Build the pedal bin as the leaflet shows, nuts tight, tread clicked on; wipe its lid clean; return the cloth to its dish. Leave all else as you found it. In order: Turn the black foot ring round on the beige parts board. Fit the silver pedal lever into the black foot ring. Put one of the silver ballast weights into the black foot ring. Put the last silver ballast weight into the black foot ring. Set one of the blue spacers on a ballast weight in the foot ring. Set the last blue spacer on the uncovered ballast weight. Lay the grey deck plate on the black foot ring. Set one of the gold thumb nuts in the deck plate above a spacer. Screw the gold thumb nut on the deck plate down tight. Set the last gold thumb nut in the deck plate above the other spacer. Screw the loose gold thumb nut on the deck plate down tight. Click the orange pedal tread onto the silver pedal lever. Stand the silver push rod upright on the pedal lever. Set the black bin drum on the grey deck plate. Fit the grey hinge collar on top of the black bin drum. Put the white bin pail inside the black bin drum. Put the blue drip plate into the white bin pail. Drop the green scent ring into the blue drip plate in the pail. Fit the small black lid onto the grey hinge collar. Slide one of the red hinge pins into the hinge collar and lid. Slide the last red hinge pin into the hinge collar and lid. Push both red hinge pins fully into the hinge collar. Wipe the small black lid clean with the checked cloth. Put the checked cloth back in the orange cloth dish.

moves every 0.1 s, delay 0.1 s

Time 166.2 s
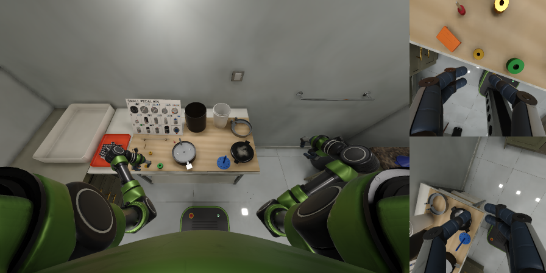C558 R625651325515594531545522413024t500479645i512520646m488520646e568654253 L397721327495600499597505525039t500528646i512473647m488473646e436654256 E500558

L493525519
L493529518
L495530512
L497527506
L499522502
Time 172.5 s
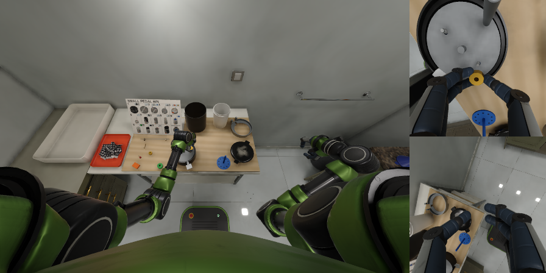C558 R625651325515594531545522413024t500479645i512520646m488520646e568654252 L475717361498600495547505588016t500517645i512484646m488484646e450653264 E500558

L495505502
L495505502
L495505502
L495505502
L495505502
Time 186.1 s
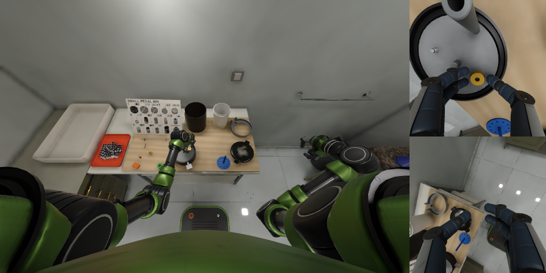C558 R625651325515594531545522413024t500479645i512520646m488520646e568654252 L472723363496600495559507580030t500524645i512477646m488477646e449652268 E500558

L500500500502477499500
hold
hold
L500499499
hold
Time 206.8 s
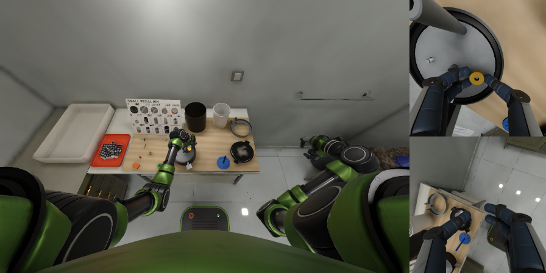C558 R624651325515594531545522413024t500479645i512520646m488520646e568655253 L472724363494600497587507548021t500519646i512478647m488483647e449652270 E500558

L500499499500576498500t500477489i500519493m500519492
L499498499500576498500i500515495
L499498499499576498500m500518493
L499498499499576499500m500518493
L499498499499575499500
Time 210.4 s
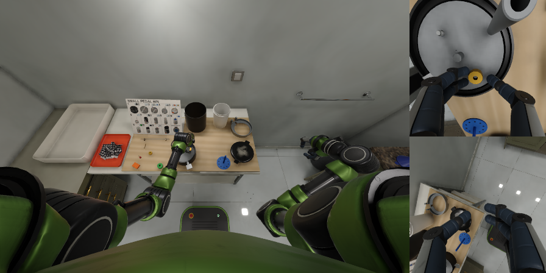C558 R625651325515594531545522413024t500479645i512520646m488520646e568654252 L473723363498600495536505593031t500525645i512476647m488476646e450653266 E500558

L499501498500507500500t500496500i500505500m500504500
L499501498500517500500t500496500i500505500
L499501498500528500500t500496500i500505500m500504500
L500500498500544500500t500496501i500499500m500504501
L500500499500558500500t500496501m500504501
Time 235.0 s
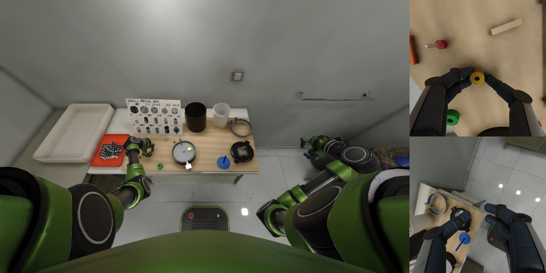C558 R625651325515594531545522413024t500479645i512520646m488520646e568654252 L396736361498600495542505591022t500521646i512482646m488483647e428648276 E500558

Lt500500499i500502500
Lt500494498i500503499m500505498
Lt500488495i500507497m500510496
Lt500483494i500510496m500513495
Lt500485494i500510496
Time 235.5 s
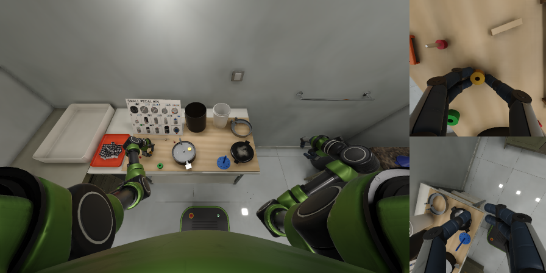C558 R625651325515594531545522413024t500479645i512520646m488520646e568654252 L396736361498600495542505591018t500519645i512484646m488485646e428648276 E500558

Lt500486495m500511496
Li500511496
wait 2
L500493500
L500485500
L500474499
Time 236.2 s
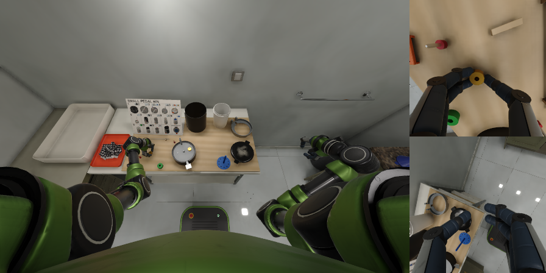C558 R625651325515594531545522413024t500479645i512520646m488520646e568654252 L396736361498600495542505591016t500518644i512484646m488485646e428648276 E500558

L501466498
L501459498500499500500
L503456498
L510461498500498500500
L519469497
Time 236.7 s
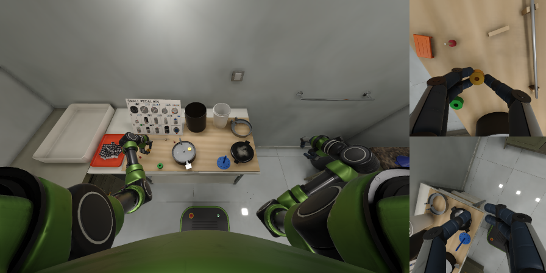C558 R625651325515594531545522413024t500479645i512520646m488520646e568654252 L397723361498600496541505591016t500518644i512484646m488485646e430650272 E500558

L531480495500498500500
L542489494500498500500
L556495491500497500500
L568498490
L577499489500497500500
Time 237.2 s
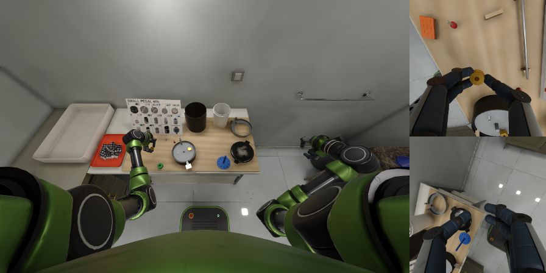C558 R625651325515594531545522413024t500479645i512520646m488520646e568654252 L409715359498600495539505592016t500518644i512484646m488485646e436653266 E500558

L582499488500497500500
L580499489500497499500
L574499489500497499500
L563499491501497499500
L552500492
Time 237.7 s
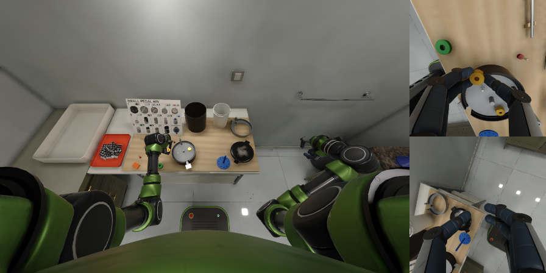C558 R624651325515594531545522413024t500479645i512520646m488520646e568654253 L439715356498600495535506593016t500518644i512484646m488485646e443655256 E500558

L539500493
L528499495500499499500
L516499496
L508499498
hold
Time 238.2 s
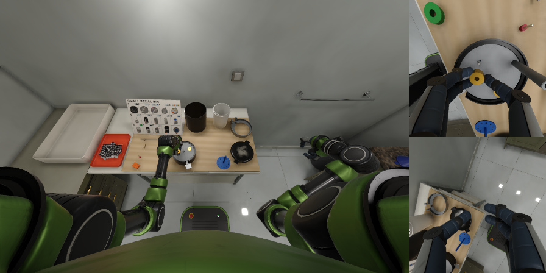C558 R625651325515594531545522413024t500479645i512520646m488520646e568654252 L455715354498600495533505594016t500518644i512484646m488485646e445655253 E500558

hold
hold
hold
L498501499
L496503500t500488496i500512495
L495504501
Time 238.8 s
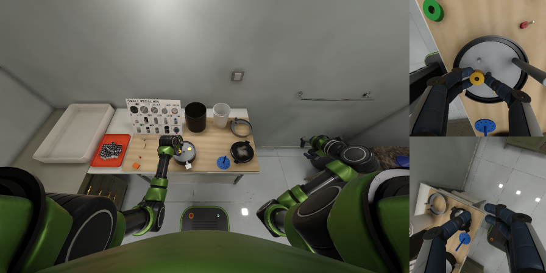C558 R625651325515594531545522413024t500479645i512520646m488520646e568654252 L456715354499600495533505594016t500518644i512484646m488485646e445655253 E500558

L494505501
L494505501
L494505501
L495505501
L495505501
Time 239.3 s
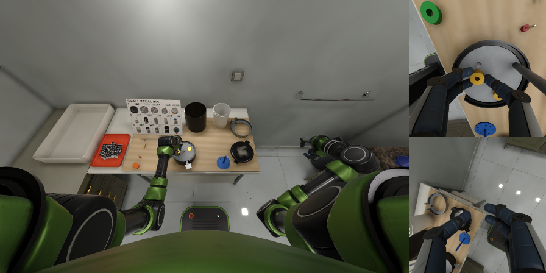C558 R625651325515594531545522413024t500479645i512520646m488520646e568654252 L454718354499600495533505594016t500518645i512485646m488485646e445655254 E500558

L495506500
L495506500
L495506500
L496506501
L497506500
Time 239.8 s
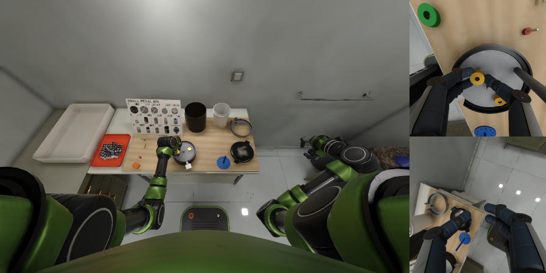C558 R625651325515594531545522413024t500479645i512520646m488520646e568654252 L452720355499600495533505594016t500518645i512485646m488485646e445655255 E500558

L498507500
L499507499
L499499499
hold
hold
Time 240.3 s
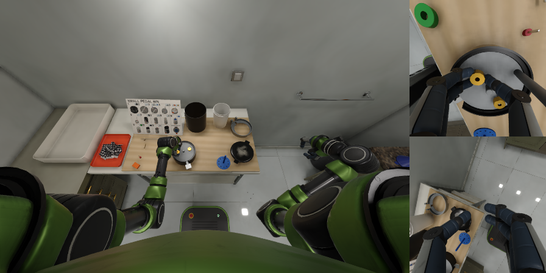C558 R624651325515594531545522413024t500479645i512520646m488520646e568655253 L451721356499600495533505594016t500519645i512485645m488486646e445655256 E500558

hold
hold
hold
L500495498
L502490498
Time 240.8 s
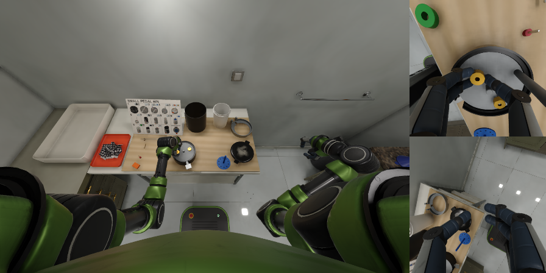C558 R625651325515594531545522413024t500479645i512520646m488520646e568654252 L452721355499600495533505594016t500519645i512485645m488486646e445655255 E500558

L507487496500500501500
L513487494
L516489493
L514491493
L510494495
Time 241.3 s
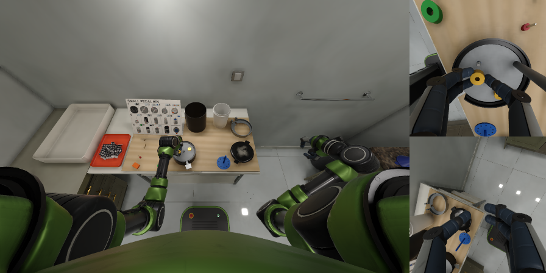C558 R625651325515594531545522413024t500479645i512520646m488520646e568654252 L455717354498600495533505594016t500519645i512485645m488486646e445655253 E500558

hold
hold
hold
hold
L499499499t500486495i500510497m500510497
L497501500
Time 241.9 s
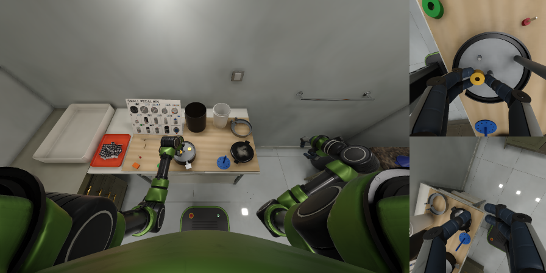C558 R625651325515594531545522413024t500479645i512520646m488520646e568654252 L457716353498600495533505594016t500519645i512485645m488486646e446655253 E500558

L495502501
L493503501
L492503501
L492503501
L493503501
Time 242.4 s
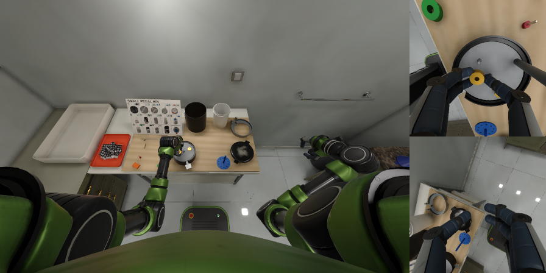C558 R625651325515594531545522413024t500479645i512520646m488520646e568654252 L455717353498600495533506594016t500518645i512484646m488485646e446655253 E500558

L493503502500500499500
L493503502
L493503501
L493504501
L494505501
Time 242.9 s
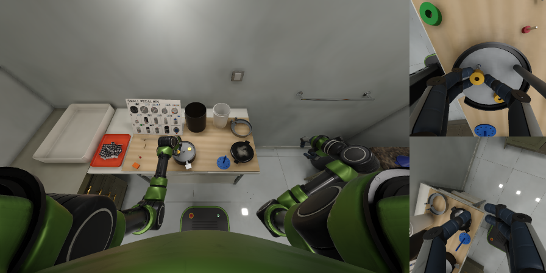C558 R625651325515594531545522413024t500479645i512520646m488520646e568654252 L453719354498600495533505594016t500518645i512484646m488485646e445655254 E500558

L496506501
L497506500
L498506500
L498507499
L498507499
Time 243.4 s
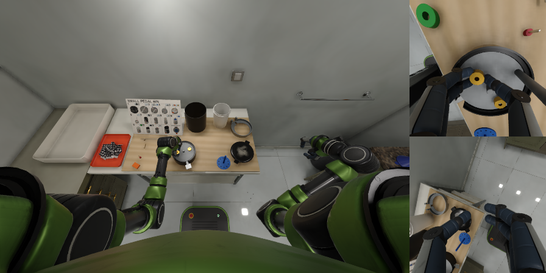C558 R625651325515594531545522413024t500479645i512520646m488520646e568654252 L452721355498600495533505594016t500518645i512484646m488485646e445655255 E500558

L499507499
L499505499
Lt500488496i500512496m500511496
L500499499
hold
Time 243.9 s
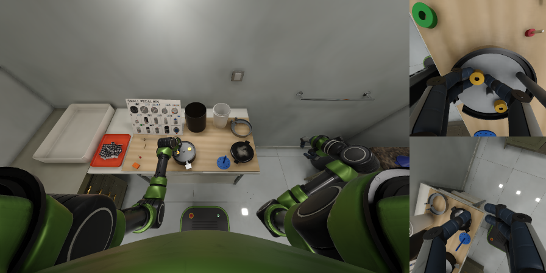C558 R625651325515594531545522413024t500479645i512520646m488520646e568654253 L451723355498600495533505594016t500518645i512484646m488486646e445655255 E500558

hold
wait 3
L500499499500503500500
L500498499501507500500t500481492i500517493m500515494
L500498499501517500500t500480491i500518492m500516493
L500498498500528500500t500479491
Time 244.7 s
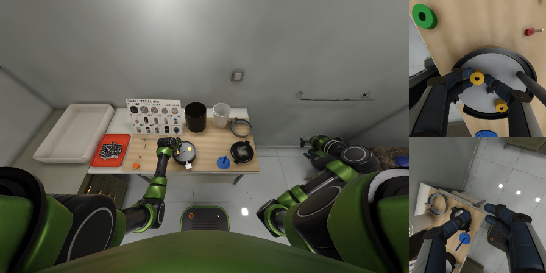C558 R625651325515594531545522413024t500479645i512520646m488520646e568654252 L451723355498600495535505593016t500518645i512484646m488486646e445655256 E500558

L501498498500543500500
L501499498500556500500
L501499498500566500500
L501498498500570499500
L501498498500572499500
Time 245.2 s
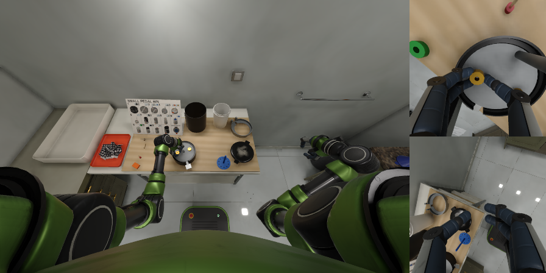C558 R625651324515594531545522413024t500479645i512520646m488520646e568654252 L451723354495600496580506560015t500518645i512485646m488486646e444654260 E500558

L501498497500572499500
L501498497500572499500
L501498497500571499500
L501498498499566499500
L501498498499558499500
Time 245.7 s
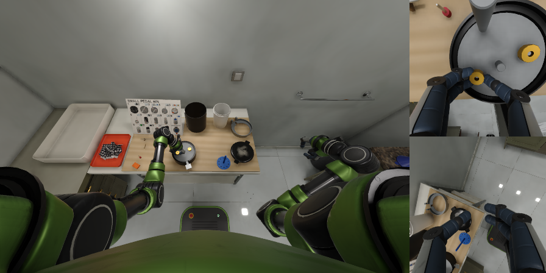C558 R625651324515594531545522413024t500479645i512520646m488520646e568654252 L451723354494600503595507468015t500517645i512484646m488486646e443651273 E500558

L501498498499540499500
hold
hold
hold
L501498498500501501500
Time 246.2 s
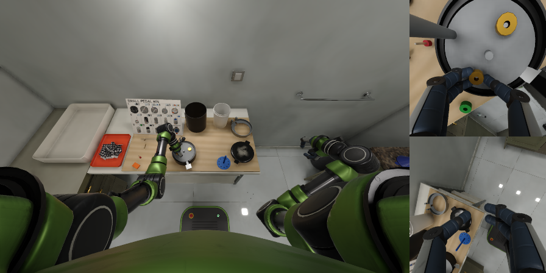C558 R625651324515594531545522413024t500479645i512520646m488520646e568654252 L452723354497600504566505425015t500516645i512484646m488485646e444648279 E500558

hold
L501498499
Lt500486494i500515494m500514495
L502497500500497500500t500495498i500505498m500505498
L502496500500492500500t500501500i500499500m500499500
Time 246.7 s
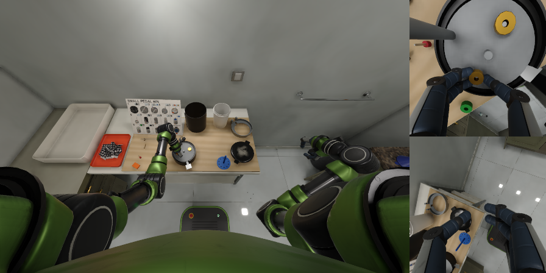C558 R625651324515594531545522413024t500479645i512520646m488520646e568654252 L451723353497600504565505424015t500517645i512484646m488485646e444648280 E500558

L502496500501483500500t500502500i500498500m500498500
L502497501501471501500t500503500i500497500m500498500
L501498501501454501500t500504500i500497500m500498499
L501499501501439501500t500505500i500495500m500495499
L500499500501429500500t500505501i500497500m500495499
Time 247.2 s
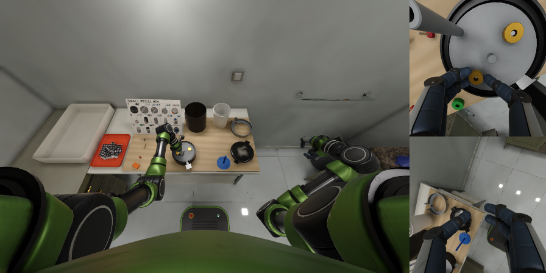C558 R625651324515594531545522413024t500479645i512520646m488520646e568654252 L452722354495600503583506444023t500520645i512480646m488480647e444649277 E500558

L500499500501424499500i500498500
L499499500501422499500m500498500
L499499500501422499500
L500499500501422499500
L500500500502423499500t500502500
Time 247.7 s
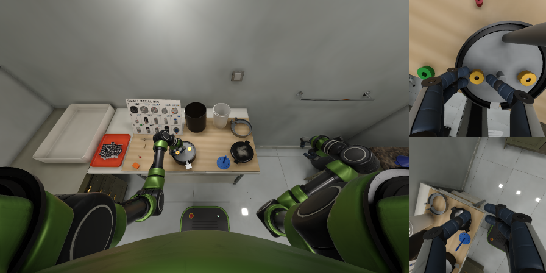C558 R625651325515594531545522413024t500479645i512520646m488520646e568655253 L452722355493600497592507539030t500523645i512477646m488476646e444654264 E500558

L500500500502430499500t500501500
L500499501503440499500
L501499501503459499500
L501499501502477500500
hold
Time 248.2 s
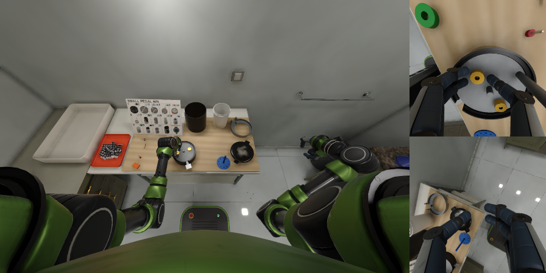C558 R624651325515594531545522413024t500479645i512520646m488520646e568654252 L451723355498600495528506596032t500525646i512477646m488476646e445655255 E500558

hold
hold
hold
L498500499500503499500t500496500i500504500m500503500
L497501500500507499500t500495500i500505500m500504500
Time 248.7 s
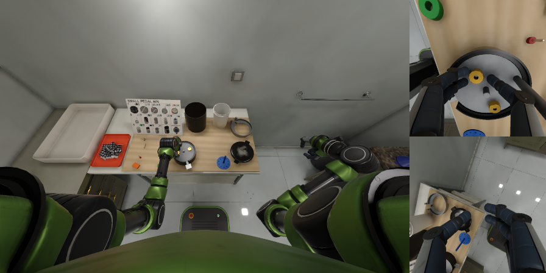C558 R625651325515594531545522413024t500479645i512520646m488520646e568654252 L452723355498600495519505598032t500525646i512477646m488476646e445655255 E500558

L497501500500517499500t500495500m500504500
L499500499499528500500t500495500i500505500m500504500
L500500498499545500500t500495500i500505500m500504500
L500500498500560500500t500498500i500505500m500504500
L500500498500571499500t500500499i500500499m500504501
